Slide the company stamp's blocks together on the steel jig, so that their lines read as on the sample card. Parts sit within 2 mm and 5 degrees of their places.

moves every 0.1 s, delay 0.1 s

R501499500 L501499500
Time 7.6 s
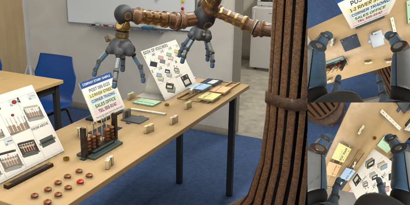C516 R553625882483599499427488568195t500390679i609500679m500609679r391500679e658584845 L459622782489599510510491599195t500610679i610500679m500390679r390500679e558563824

B502496504
B507485514
L503498500 B515472527
R504500503 B521461538
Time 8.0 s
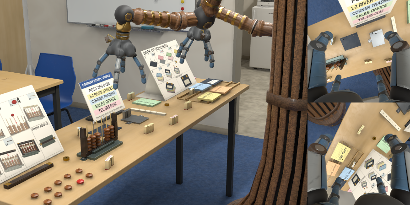C516 R552625882484599499425488566195t500390679i609500679m500609679r391500679e658584847 L460623779489599510507491599195t500610679i610500679m500390679r390500679e558563825

B525453545
B527450548
B526452546
B522459540
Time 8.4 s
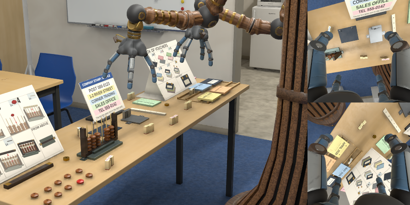C516 R549625891484599496417488555195t500390679i609500679m500609679r391500679e659584868 L473622776487599508494491599195t500610679i610500679m500390679r390500679e563563833

B517470531
B510483518
hold
hold
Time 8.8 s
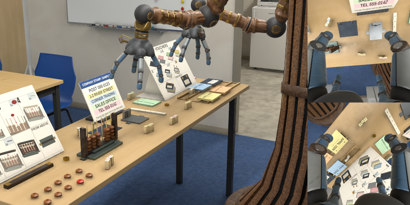C516 R546625894484599495413489548195t500390679i609500679m500609679r391500679e657584882 L479622774487599507486491599195t500610679i610500679m500390679r390500679e564563838

hold
hold
hold
hold
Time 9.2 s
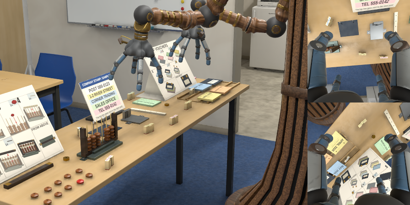C516 R546625892484599495413488548195t500390679i609500679m500609679r391500679e657584882 L478622772487599507486491599195t500610679i610500679m500390679r390500679e564563838

hold
hold
hold
hold
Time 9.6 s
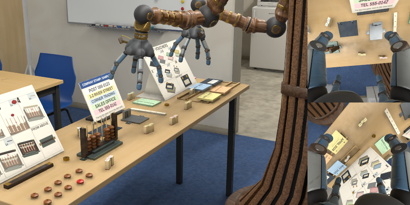C516 R546625893484599495413488548195t500390679i609500679m500609679r391500679e657584882 L479622773487599507486491599195t500610679i610500679m500390679r390500679e564563838

R513500506502500502500t500505500i495500500m500495500r505500500 L509501516499504500500t500495500i495500500m500505500r505500500
R526500513504501504500t500510500i490500500m500490500r510500500 L517504534498509499500t500489500i489500500m500511500r511500500e528501516
R539501519506502507500t500511500i489500500m500489500r511500500 L523505548497514499500t500489500i488500500m500512500r512500500e532492529
R547502523508502510500t500509500i489500500m500489500r511500500 L527506553497518498500t500491500i489500500m500511500r511500500e537491528
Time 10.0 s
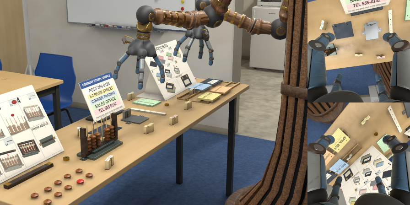C516 R555625898478598501415481549180t500400679i600500679m500600679r400500679e668587876 L484624786489599506498494600180t500600679i600500679m500400679r400500679e574562845

R548504523510502512500t500506500i489500500m500489500r511500500 L528508553497520497500t500494500i489500500m500511500r511500500e541498517
R544504520512502512500t500505500i489500500m500489500r511500500 L526508548497520497500t500495500i489500500m500511500r511500500
R542504519512503512500t500506500i491500500m500491500r509500500e558500461 L524508546497520496500t500494500i489500500m500511500r511500500
R543505521513503513500t500507500i496500500m500496500r504500500e564495468 L525508548497523496500t500493500i489500500m500511500r511500500
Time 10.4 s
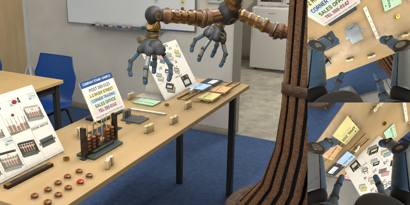C516 R572627907463592514421461547162t500407679i589500679m500589679r411500679e688590862 L494627805493600504525498597162t500593679i588500679m500412679r412500679e589562850

R545506523514503514500t500508500i497500500m500497500r503500500e567489468 L527509550498525496500t500492500i489500500m500511500r511500500
R547505525514504514500t500500501i493500500m500493500r507500500e564483465 L530508550498526495500t500492500i489500500m500511500r511500500
R548505525514504515500t500498500i499500500m500499500r501500500 L531508550498528494500t500491500i488500500m500512500r512500500
R548505525513503515500t500502500 L532508551499530494500t500491500i488500500m500512500r512500500
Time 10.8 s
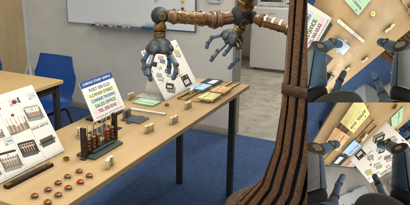C516 R591628918447579532433438541151t500412680i583500679m500583679r417500679e715585847 L507631827500600501560499580139t500583679i575500679m500425679r425500679e606564850

R547506525512502513500t500511499i488500500m500488500r512500500 L532508550500531494500t500491500i489500500m500511500r511500500
R542506523510502510500t500502500i501500500m500501500r499500500 L531508549500532493500t500491500i495500500m500505500r505500500
R535508519508502508500t500500499 L530508548501532493500t500491500i496500500m500504500r504500500
R524511513505502505500 L530507545502532493500t500489500
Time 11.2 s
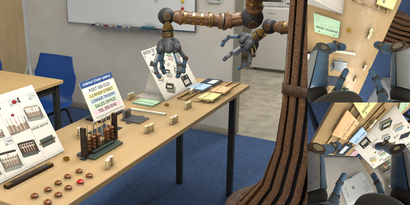C516 R609630929436563545446422532142t500417679i579500679m500579679r421500679e736575837 L521635849509600497590494543117t500572679i565500679m500435679r435500679e618566846

R514511507503501503500 L530506543503531492500t500495499i489500498m500511498r511500498
R506507502 L529506543503531492500t500499500i499500500m500501500r501500500
L528506543504531492500t500498500
L528505542505531491500
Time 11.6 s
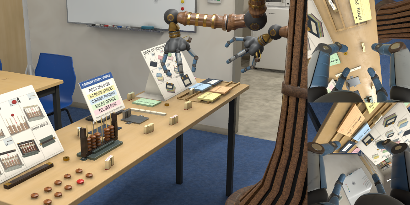C516 R615634933434558548449419529148t500416678i584500679m500584679r416500679e742572837 L536638871518598493598481490106t500565679i560500679m500440679r440500679e621568843

L527505543506531491500
L526505544506531491500e493494510
L526505546507530491500e491491514
L525506547507528491500e489489516
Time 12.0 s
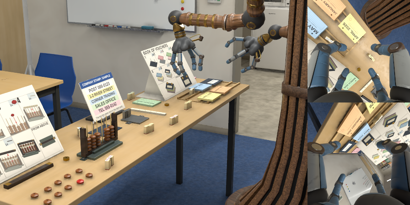C516 R615634933434559548449419529148t500416678i584500679m500584679r416500679e742572836 L548641891527596489579471445105t500563679i562500679m500438679r438500679e618566846

L524507547507526492500e487488517
L521513544508523493500e485488517
L518521538507520493500
L512529527506516494500
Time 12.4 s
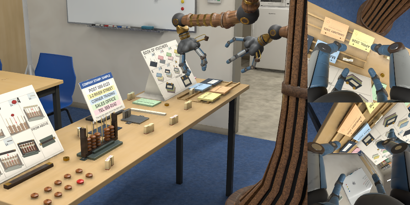C516 R615634933434559548449419529148t500416678i584500679m500584679r416500679e742572836 L557646909533593486553470421105t500563679i562500679m500438679r438500679e614562852

L506535516506512496500
L502532506505508497500
L501524501503504499500
L500513499502501500500
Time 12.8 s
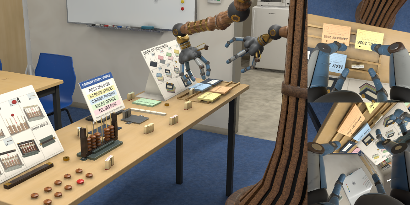C516 R615634933434559548449419529148t500416678i584500679m500584679r416500679e742572836 L560659915537592484535471411105t500563679i562500679m500438679r438500679e603559855

hold
hold
hold
hold
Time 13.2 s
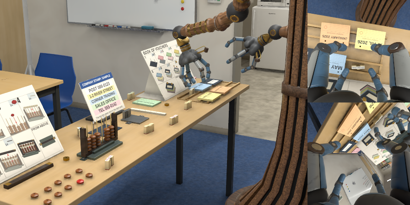C516 R615634933434559548449419529148t500416678i584500679m500584679r416500679e742572836 L560662915537592485535472411105t500563679i562500679m500438679r438500679e602560855

R500499498
L499499498
R500499498
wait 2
L500506500
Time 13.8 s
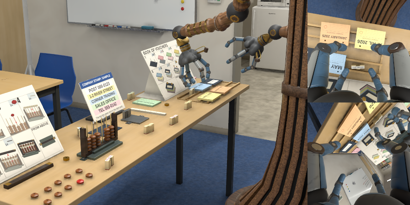C516 R615634932434559548449419529148t500416678i584500679m500584679r416500679e742572836 L560662915537592486535472411105t500563679i562500679m500438679r438500679e602560855

L500513501t500497500i497500500m500503500r503500500
L500517501t500497499i495500499m500505499r505500499
L499518500501499500500t500498500i498500500m500502500r502500500
L499516499t500494500i494500500m500506500r506500500
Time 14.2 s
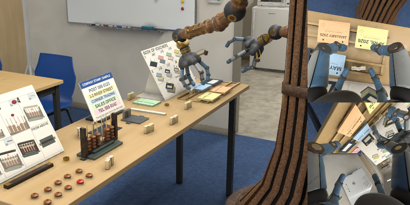C516 R615634933434559548449419529148t500416678i584500679m500584679r416500679e742572836 L560667916537592485535472411101t500561679i560500679m500440679r440500679e597559855

L500511498t500489500i490500500m500510500r510500500
L501505498t500488500i488500500m500512500r512500500
Lt500499500i497500500m500503500r503500500
Lt500499499i497500499m500503499r503500499
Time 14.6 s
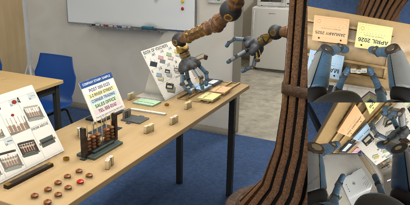C516 R615634932434559548449419529148t500416678i584500679m500584679r416500679e742572836 L560672916537592486536472411082t500550679i551500679m500448679r449500679e593559855

Lt500501499
Lt500495499i495500499m499506499r506499499
hold
L500497499t500497500
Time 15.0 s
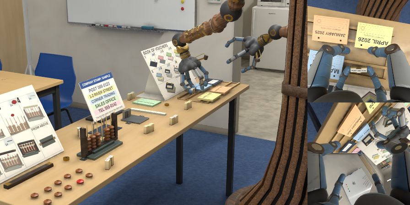C516 R615634933434559548449419529148t500416678i584500679m500584679r416500679e742572836 L560672916537592486536472411080t500550678i548500678m501450678r450501678e594559855

L500494499
L500490499
L500486498e510499503
L500482498e512498503
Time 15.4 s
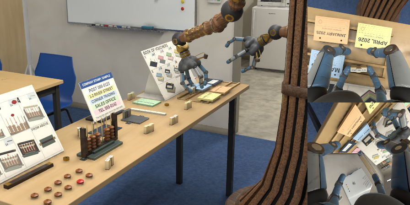C516 R615634933434559548449419529148t500416678i584500679m500584679r416500679e742572836 L560669916537592486536473411076t500547678i545500678m502451679r451502679e597559855

L501482499
L500486498
L500490498
L500494499
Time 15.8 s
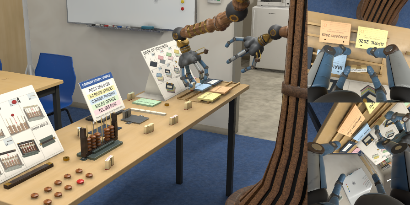C516 R615634933434559548449419529148t500416678i584500679m500584679r416500679e742572836 L560663916537592487536473411076t500547678i545500678m502451679r451502679e601559855

hold
hold
hold
hold
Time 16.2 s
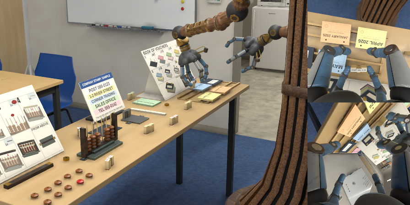C516 R615634933434559548449419529148t500416678i584500679m500584679r416500679e742572836 L560662916537592486536472411076t500547678i545500678m502451679r451502679e601559855

hold
L501498498
hold
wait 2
L493492491500496500500
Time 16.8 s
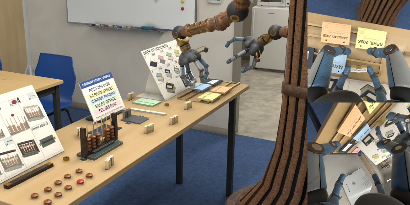C516 R615634932434559548449419529148t500416678i584500679m500584679r416500679e742572836 L560662916537592486536472411076t500547678i545500678m502451679r451502679e602559855

L485486482500490500500
L476488470500482501500
L469493462500474500500e506511487
L465497460500469500500e502509490
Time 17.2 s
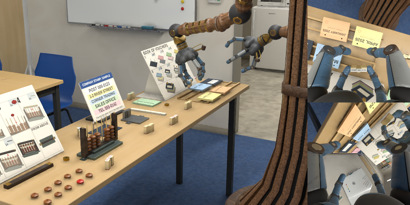C516 R615634933434559548449419529148t500416678i584500679m500584679r416500679e742572836 L554658909537592492549473417076t500547678i545500678m502451679r451502679e605563852

L466499463500468500500e500506492
L468499466500468500500e499504495
L469499469500467500500e499501498
L470499471499467500500e499500501
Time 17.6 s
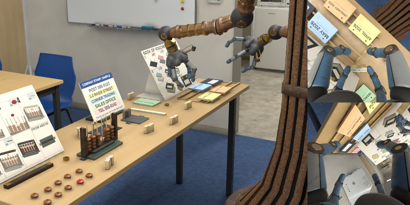C516 R615634932434559548449419529148t500416678i584500679m500584679r416500679e742572836 L539657894537592511582473449076t500547678i545500678m502451679r451502679e606566848

L470499471499468500500e498498503
L470499472500468501500e498496505
L470499472500468501500
L469499471499468501500
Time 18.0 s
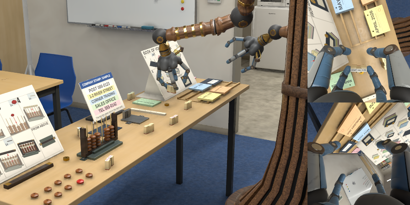C516 R615634932434559548449419529148t500416678i584500679m500584679r416500679e742572836 L525657883527592527596473495076t500547678i545500678m502451679r451502679e606565849

L469499471499468500500
L469498471499468500500
L468499469499468501500
L468499468499468501500
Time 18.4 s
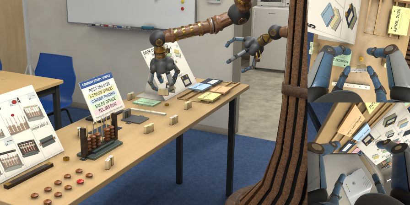C516 R615634932434559548449419529148t500416678i584500679m500584679r416500679e742572836 L511656871512592536586473542076t500547678i545500678m502451679r451502679e602562852

L467499466499468501500e484487512
L467499465499468501500
L466499463499468501500
L465498461499468501500
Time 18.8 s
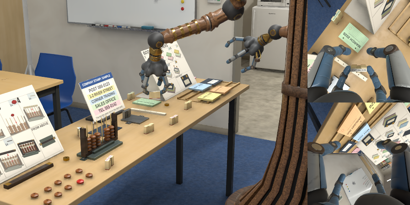C516 R615634932434559548449419529148t500416678i584500679m500584679r416500679e742572836 L496656856493593537556473578076t500547678i545500678m502451679r451502679e595557857

L463498458499468500500
L462499455499468500500
L461500452499469501500
L464501454499473501500
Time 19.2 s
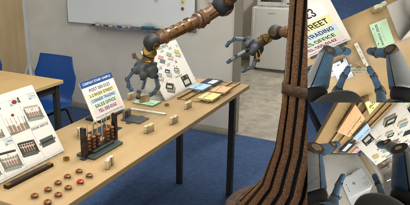C516 R615634932434559548449419529148t500416678i584500679m500584679r416500679e742572836 L479656838477593529512473596076t500547678i545500678m502451679r451502679e582552859

L469503460499479501500
L478507472499487501500
L488510483499494501500
L495507492
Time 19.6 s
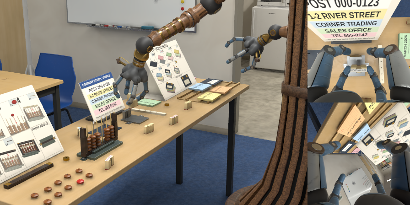C516 R614634932434559548449419529148t500416678i584500679m500584679r416500679e742572836 L465658821469593520481474595076t500547678i545500678m502451679r451502679e568550855

L499501498500499501500
hold
hold
hold
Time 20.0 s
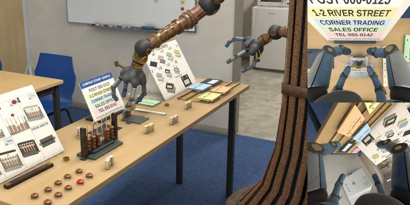C516 R615634932434559548449419529148t500416678i584500679m500584679r416500679e742572836 L464660819468593519479474594076t500547678i545500678m502451679r451502679e567551854

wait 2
L501500500
hold
L501499500
hold
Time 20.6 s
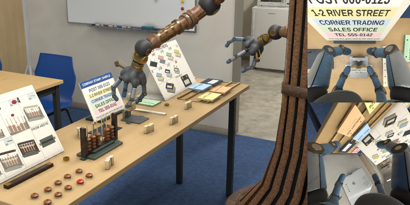C516 R614634932434559548449419529148t500416678i584500679m500584679r416500679e742572836 L464660819468593519479474594076t500547678i545500678m502451679r451502679e567551854

hold
L498499501
L495499503500500501500
L495500503
L497500502
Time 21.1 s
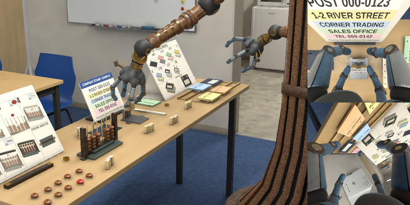C516 R614634932434559548449419529148t500416678i584500679m500584679r416500679e742572836 L462661820467593519479474594076t500547678i545500678m502451679r451502679e567551854

L498500501
L500501500e497498500
L501501500e497499500
L501501500e498500500
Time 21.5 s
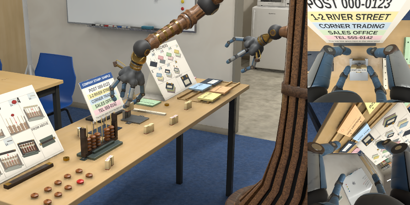C516 R614634932434559548449419529148t500416678i584500679m500584679r416500679e742572836 L462661820467593519479474594076t500547678i545500678m502451679r451502679e566550854

L500501500
L500501499
L500502499
L500502499
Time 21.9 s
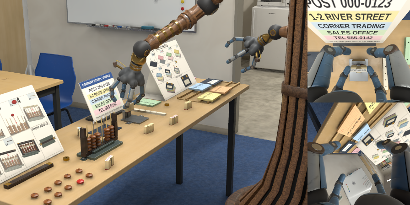C516 R615634932434559548449419529148t500416678i584500679m500584679r416500679e742572836 L461662821467593519479474594076t500547678i545500678m502451679r451502679e565550854

L500502499
hold
hold
hold
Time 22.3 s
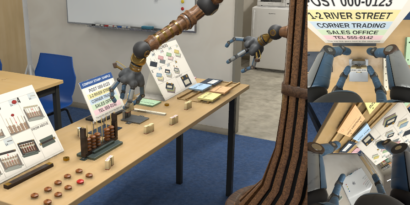C516 R615634932434559548449419529148t500416678i584500679m500584679r416500679e742572836 L461663821467593519479474594076t500547678i545500678m502451679r452503678e565551853

hold
L501496499
L501493499500501501500
L504494498501501504500
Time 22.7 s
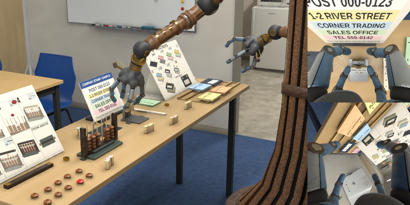C516 R614634932434559548449419529148t500416678i584500679m500584679r416500679e742572836 L461662821467593519479474594076t500547678i545500678m502451679r451503679e565551853

L508496497502501507500
L510497496502501508500
L509497495502501508500
L505498496501501505500
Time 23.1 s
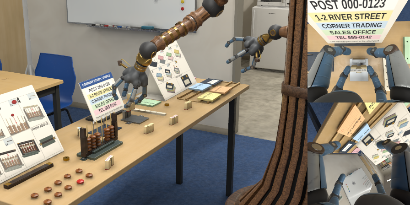C516 R615634932434559548449419529148t500416678i584500679m500584679r416500679e742572836 L464660819459589521483470594076t500547678i545500678m502451679r451502679e572553854

L501499498
hold
hold
L500499500
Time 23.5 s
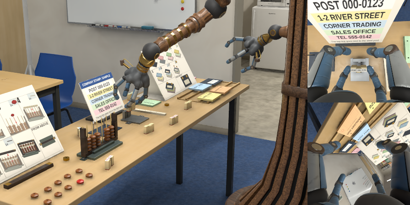C516 R614634932434559548449419529148t500416678i584500679m500584679r416500679e742572836 L464660819456587522485469594076t500547678i545500678m502451679r451502679e575555854

L498500503498500498500
L494500505497499496500
L493500504
L496500502
